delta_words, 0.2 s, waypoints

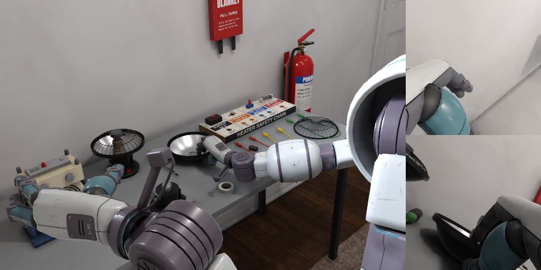R -47 836 1406, -39 67 63, -34 -74 57, 18, tips 22 37 153, 30 75 155, 6 77 154. L -226 351 535, -29 20 94, 96 4 29, 119, tips 21 13 152, 30 -130 154, 6 -130 154. Base. Camera 1632, -3 47 88, 100 6 0

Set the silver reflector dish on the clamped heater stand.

R close 7t500504500i500494500m500495500 B500500500
